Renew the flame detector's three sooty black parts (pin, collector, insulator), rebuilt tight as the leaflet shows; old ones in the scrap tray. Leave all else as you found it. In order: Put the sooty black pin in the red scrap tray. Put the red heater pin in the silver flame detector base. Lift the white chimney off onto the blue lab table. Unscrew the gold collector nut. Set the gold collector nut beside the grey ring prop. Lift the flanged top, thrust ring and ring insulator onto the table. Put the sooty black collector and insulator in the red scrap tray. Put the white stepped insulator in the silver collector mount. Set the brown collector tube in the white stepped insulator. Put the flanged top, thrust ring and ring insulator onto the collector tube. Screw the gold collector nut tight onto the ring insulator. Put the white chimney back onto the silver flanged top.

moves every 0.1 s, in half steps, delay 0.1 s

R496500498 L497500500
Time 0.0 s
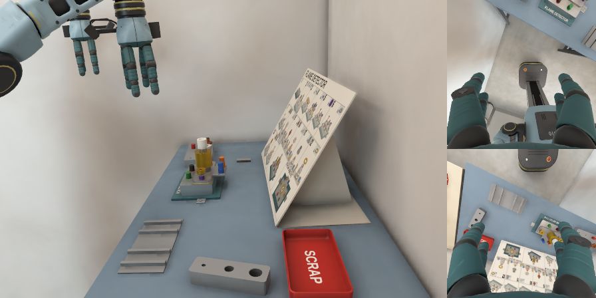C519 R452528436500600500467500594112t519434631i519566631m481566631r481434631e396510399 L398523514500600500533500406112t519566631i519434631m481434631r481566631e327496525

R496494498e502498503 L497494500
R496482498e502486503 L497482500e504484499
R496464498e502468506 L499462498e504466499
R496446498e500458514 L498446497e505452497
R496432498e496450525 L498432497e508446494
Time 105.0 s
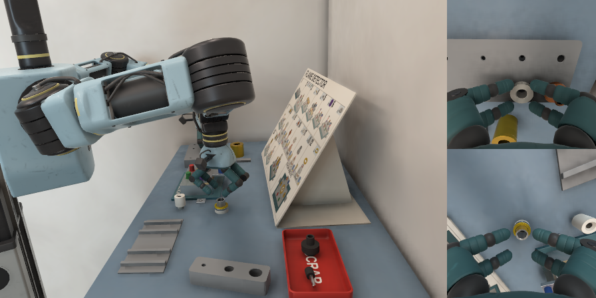C519 R488600448500600500409500542028t519478609i519522609m481522609r481478609e494520376 L475605558500600500501500600018t518517609i519483609m481482609r481518609e402527558

Lt500495500i500505500m500505500r500495500
Lt500495500i500505500m500505500r500495500
Lt500495500i500505500m500505500r500495500
Lt500495500i500500499m500501500r500499500
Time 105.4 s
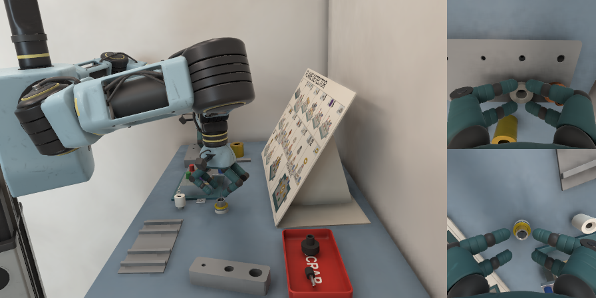C519 R488600448500600500409500542028t519478609i519522609m481522609r481478609e494520376 L475605558500600500501500600008t518512610i519488610m481487610r481513610e402527558

Lt500499498i500503497m500503497r500497497
Lt500498496i500506495m500506495r500494495
Lt500496496i500509494m500508494r500493495
Li500508495
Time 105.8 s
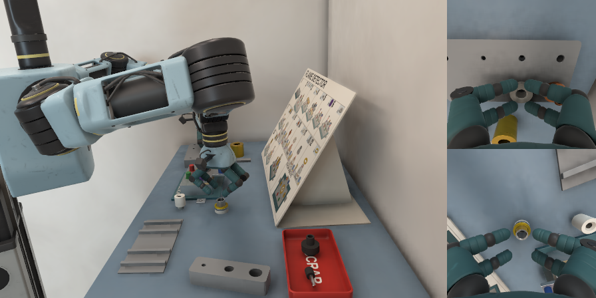C519 R488600448500600500409500542028t519478609i519522609m481522609r481478609e494520376 L475605558500600500501500600008t518512609i519488609m481487609r481512609e402527558

L499494498
L498486497
L498474490
L500462476
L502454447500504500500e504476495
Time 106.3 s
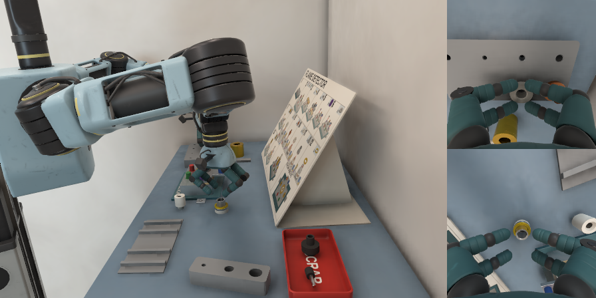C519 R488600448500600500409500542028t519478609i519522609m481522609r481478609e494520376 L475603558500600500501500600008t518512609i519488609m481487609r481512609e401525558

L506450418500506500500e510468490
L508450389500510500500
L510452371500514500500
L510454361500516500500
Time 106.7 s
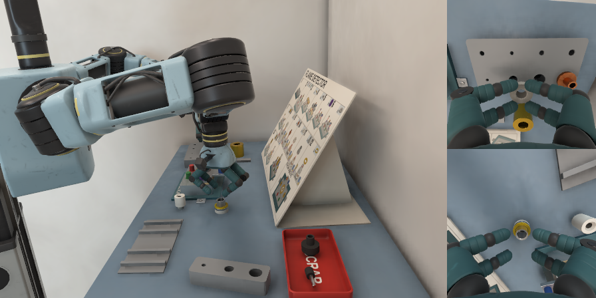C519 R488600448500600500409500542028t519478609i519522609m481522609r481478609e494520376 L476595545500600500505500600008t518512609i519488609m481487609r481512609e403520556

L510458357500516500500
L510462357498516501500
L510464354497516500500
L510470354497516500500e562474452
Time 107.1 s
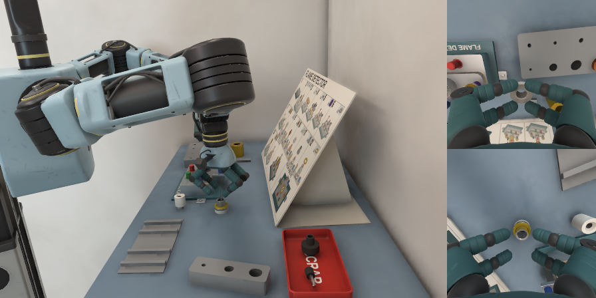C519 R488600448500600500409500542028t519478609i519522609m481522609r481478609e494520376 L478588522500600501514499599008t518512609i519488609m481487609r481512609e411516552

L510474354499516498500
L509482359500516500500
L508490372498512501500
L505504402498508501500
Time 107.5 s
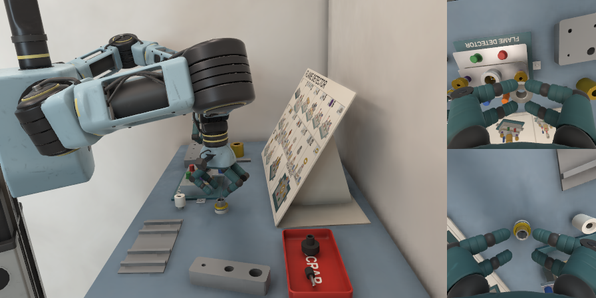C519 R488600448500600500409500542028t519478609i519522609m481522609r481478609e494520376 L480584499500600501523499597008t518512609i519488609m481487609r481512609e421512542

L503512434
L500514468
L498508487
hold
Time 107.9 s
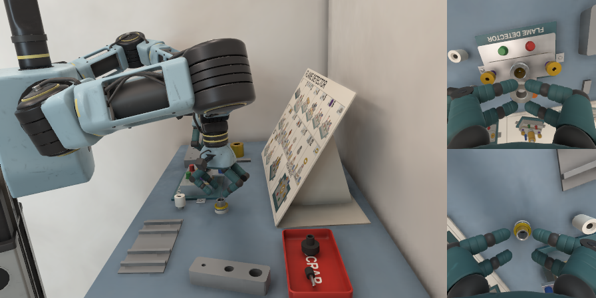C519 R488600448500600500409500542028t519478609i519522609m481522609r481478609e494520376 L481586488500600500525500597008t518512609i519488609m481487609r481512609e426513538

L497500500
hold
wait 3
L498500504
hold
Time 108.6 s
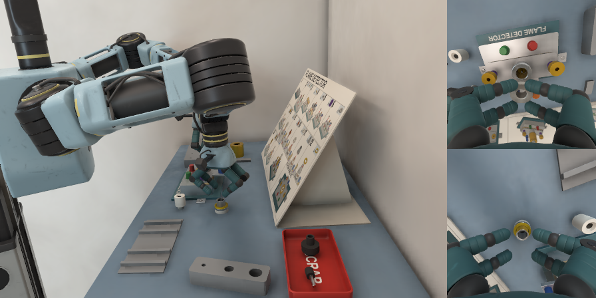C519 R488600448500600500409500542028t519478609i519522609m481522609r481478609e494520376 L481586488500600500525500597008t518512609i519488609m481487609r481512609e426513538

hold
hold
L497498500
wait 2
L487506502502502499500
L478514503503502498500
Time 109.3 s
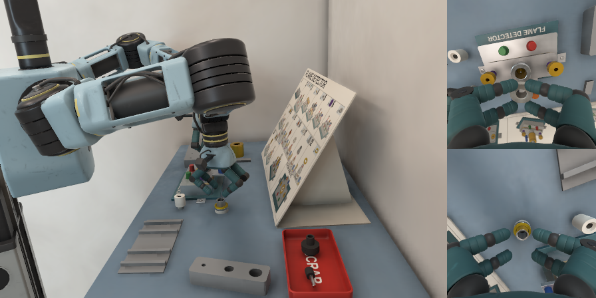C519 R488600448500600500409500542028t519478609i519522609m481522609r481478609e494520376 L481586488500600500525500597008t518512609i519488609m481487609r481512609e425513538

L473522504
L475526503503500498500
L482522503
L490518502
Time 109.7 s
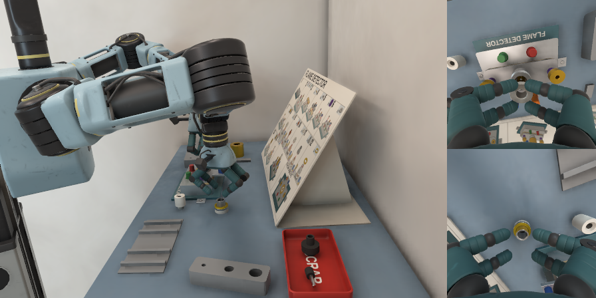C519 R488600448500600500409500542028t519478609i519522609m481522609r481478609e494520376 L477590489501600502526498597008t518512609i519488609m481487609r481512609e424514540

L496514501
L497514500
L497512500
L497512500
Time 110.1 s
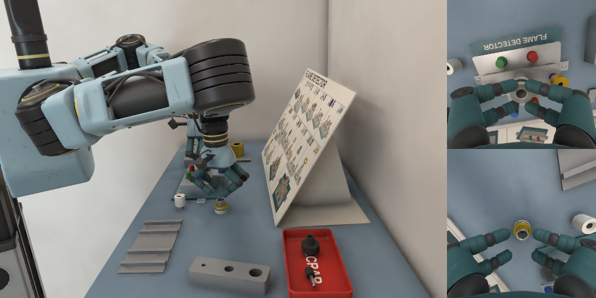C519 R488600448500600500409500542028t519478609i519522609m481522609r481478609e494520376 L476592489501600502526498597008t518512609i519488609m481487609r481512609e424515540

hold
hold
hold
Lt500496498i500506497m500506496r500495497
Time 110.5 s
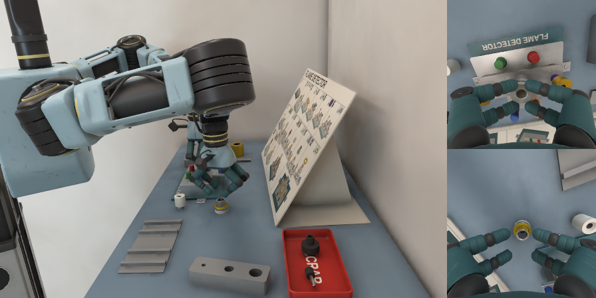C519 R488600448500600500409500542028t519478609i519522609m481522609r481478609e494520376 L476594489501600502526498597008t518512609i519488609m481487609r481513609e425515540

Lt500499499i500502499m500502499r500498499
Lt500501500i500499500m500499500r500501500
Lt500503500i500496500m500496500r500503500
Lt500506500i500494500m500494500r500506500
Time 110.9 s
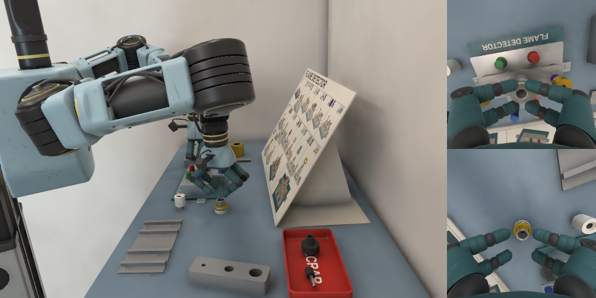C519 R488600448500600500409500542028t519478609i519522609m481522609r481478609e494520376 L476594489501600502526498597008t518512609i519488609m481487609r481513609e425515540

Lt500510500i500491500m500490500r500510500
Lm500493500r500507500
hold
Lt500501500
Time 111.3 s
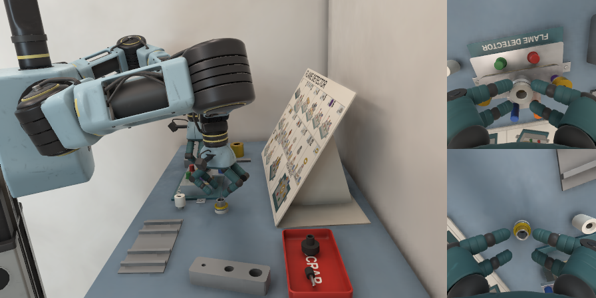C519 R488600448500600500409500542028t519478609i519522609m481522609r481478609e494520376 L476594489501600502526498597026t518522609i519479609m481478609r481521610e425515540

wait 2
L498490501
L498482504
L498476518499498498500
L497478538500494500500
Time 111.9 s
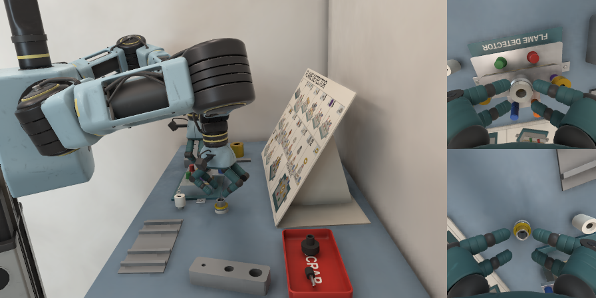C519 R488600448500600500409500542028t519478609i519522609m481522609r481478609e494520376 L476592489501600502526498597028t518522609i519478609m481477610r481522610e424515541

L498482570500484500500
L495488598500472500500
L495492618500460500500
L494496628500454500500
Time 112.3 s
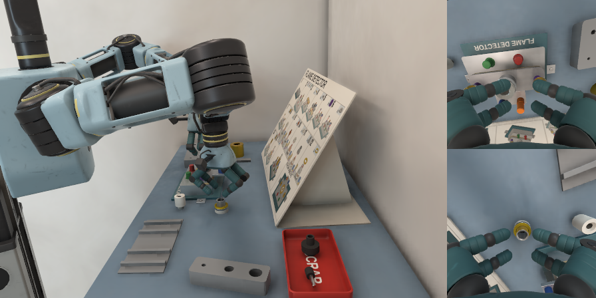C519 R488600448500600500409500542028t519478609i519522609m481522609r481478609e494520376 L476590501501600502516498599028t518522609i519478609m481477610r481522610e416514547

L495500633500450500500e443506540
L496504634500450500500e446508535
L494506635500450500500e452508529
L494508635500450500500
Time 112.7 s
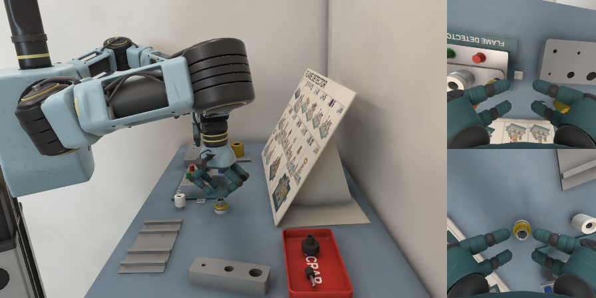C519 R488600448500600500409500542028t519478609i519522609m481522609r481478609e494520376 L476590522501600501489499599028t518522609i519478609m481477609r481522610e407516553

L494508635500450500500
L496510634500450500500
L496512634500450500500
L498512633500450500500
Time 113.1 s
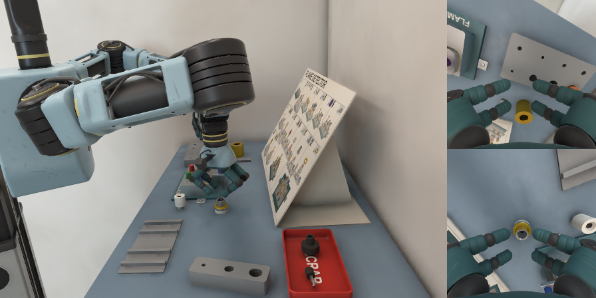C519 R488600448500600500409500542028t519478609i519522609m481522609r481478609e494520376 L476591545500600500461500592028t518522609i519478609m481477609r481522610e401519557

L496514624500456500500
L496516613500464500500
L496516588502476499500
L498516560
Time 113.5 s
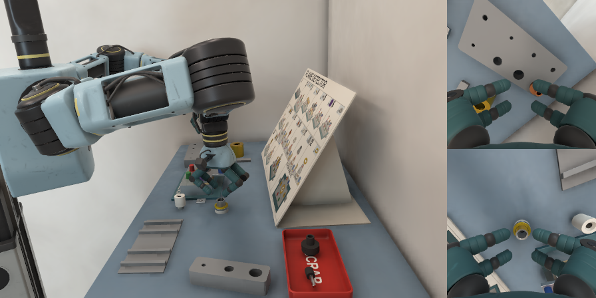C519 R488600448500600500409500542028t519478609i519522609m481522609r481478609e494520376 L475594565500600499440501580028t518522609i519478609m481477609r481522610e401522558

L498510533
L499504513503498500500
L498500501
hold
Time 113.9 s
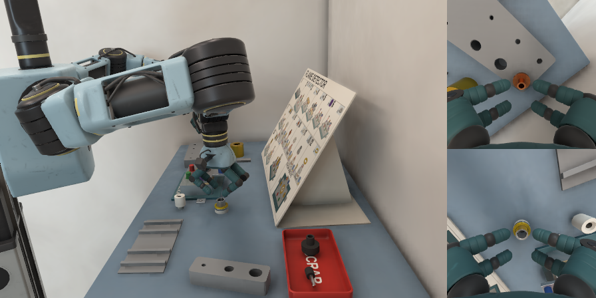C519 R488600448500600500409500542028t519478609i519522609m481522609r481478609e494520376 L475596571500600500437501578028t518522609i519478609m481477609r481522610e401523558

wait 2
L499498498
L499500498
L499510498
L499522496
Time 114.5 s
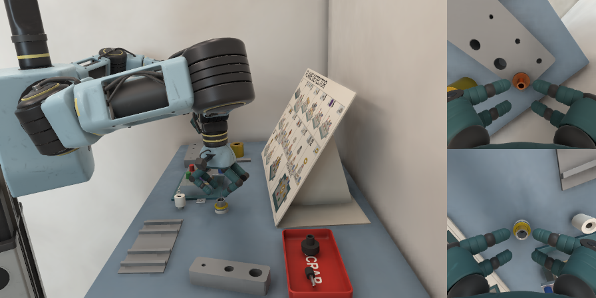C519 R488600448500600500409500542028t519478609i519522609m481522609r481478609e494520376 L475596571500600500437500578028t518522609i519478609m481477609r481522610e401523558

L499536496
L499544496
L498542497
L498530497
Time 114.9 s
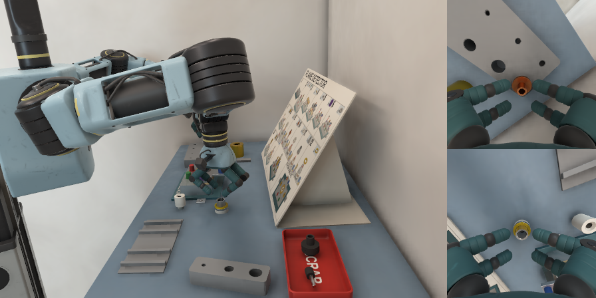C519 R488600448500600500409500542028t519478609i519522609m481522609r481478609e494520376 L475602571500600500437500578028t518522609i519478609m481477609r481522610e403526558

L498518497
hold
hold
hold
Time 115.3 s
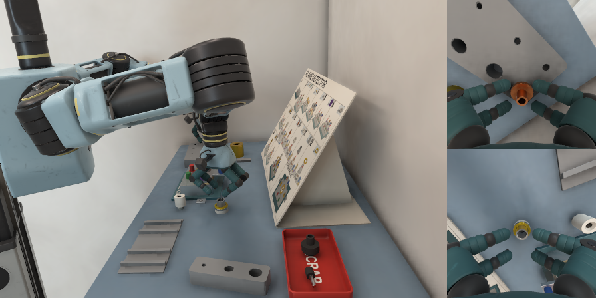C519 R488600448500600500409500542028t519478609i519522609m481522609r481478609e494520376 L475605571500600500437500578028t518522609i519478609m481477609r481522610e403527558

L499498498
hold
Lt500495500i500505500m500505500r500494500
hold
Lt500495500i500505500m500505500
Lt500495500i500505500m500505500r500494500
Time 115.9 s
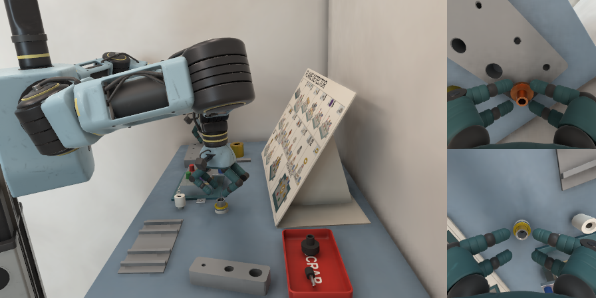C519 R488600448500600500409500542028t519478609i519522609m481522609r481478609e494520376 L475605571500600500437500578019t518517609i519482609m481482609r481517610e403527558

Lt500495500i500505500m500505500r500495500
Lt500495500i500505500m500505500r500495500
Lt500495500i500505500m500505500r500495500
Li500505500m500505500r500495500
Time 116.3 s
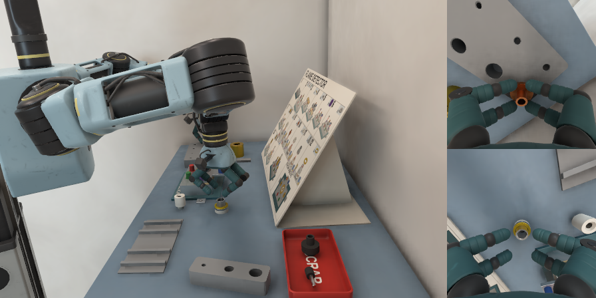C519 R488600448500600500409500542028t519478609i519522609m481522609r481478609e494520376 L475605571500600500437500578008t518512610i519487610m481487610r481512610e403527558

Lt500500499i500506499m500501499r500494499
Lr500493499
Li500507498r500493498
hold
Li500508498r500492498
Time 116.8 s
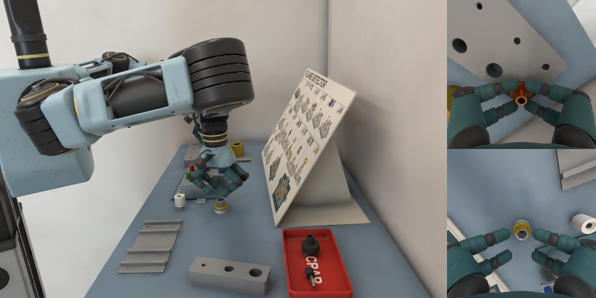C519 R488600448500600500409500542028t519478609i519522609m481522609r481478609e494520376 L475605571500600500437500578008t518512609i519488612m481487609r481512612e403527558

Li500503497r500496497
Lt500498499i500506495m500503498r500493495
Lt500496497i500509492m500506496r500491492
Lt500495497i500510492m500507496r500489492
hold
L499500498
L499494498
L498482497
L498466497
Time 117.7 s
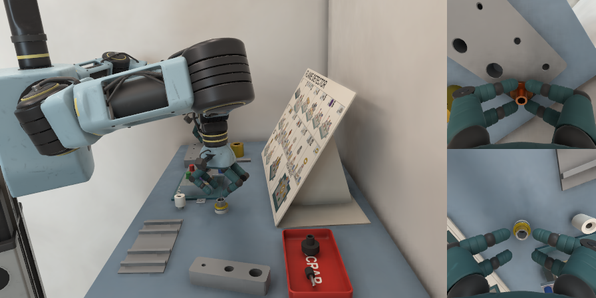C519 R488600448500600500409500542028t519478609i519522609m481522609r481478609e494520376 L475604571500600500437500578008t518512609i519488611m481488609r481512612e403527558

L499454484500502500500
L499454464500504500500e496474498
L500458434500514500500e498472497
L504460407500526500500e501470494
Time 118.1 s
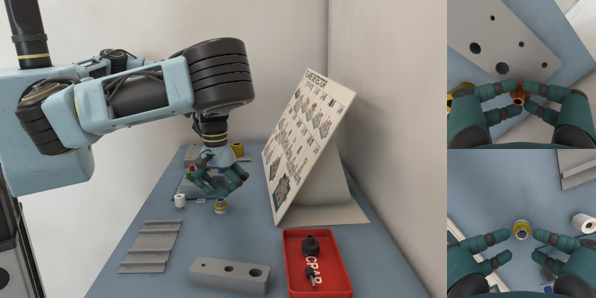C519 R488600448500600500409500542028t519478609i519522609m481522609r481478609e494520376 L475597566500600500439500579005t518509607i519487612m481494605r481511611e401523558

L504460387500538500500
L505462375500544500500
L505464367500548500500
L506466365498550501500
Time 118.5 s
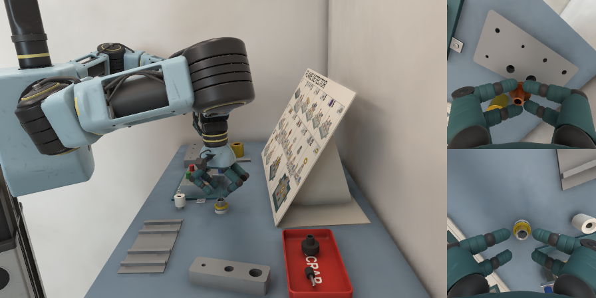C519 R488600448500600500409500542028t519478609i519522609m481522609r481478609e494520376 L476591547500600501458500591005t518509607i519487612m481494605r481511611e402518557

L507470363498550501500
L506470362498550501500
L506472362500550500500
L504474363499550498500e551480465
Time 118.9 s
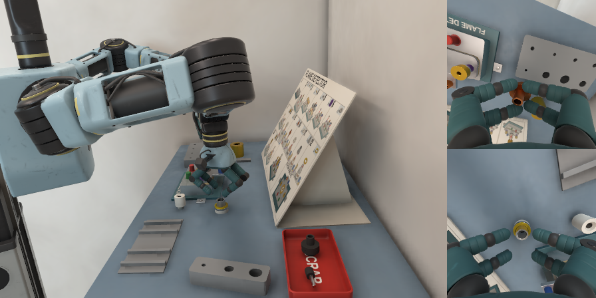C519 R488600448500600500409500542028t519478609i519522609m481522609r481478609e494520376 L478587525500600501485499599005t518508607i519487612m481494605r481511611e408515553

L504476363497550500500e555476457
L504478363497550500500e559480452
L505480367498546501500
L505484377500538500500
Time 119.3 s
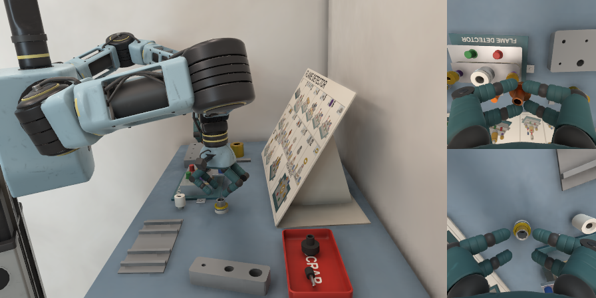C519 R488600448500600500409500542028t519478609i519522609m481522609r481478609e494520376 L479583503500600500513500599005t518508607i519487612m481494605r481511611e417512546

L504490397500528500500
L502496423499518498500
L500500451
hold
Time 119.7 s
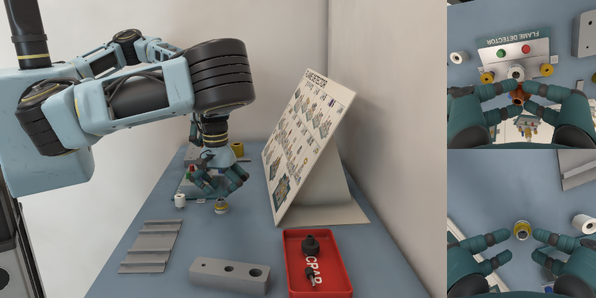C519 R488600448500600500409500542028t519478609i519522609m481522609r481478609e494520376 L479582489500600501526499597005t518508607i519487612m481494605r481511611e424511539

hold
L497500500498500501500
hold
L497498500
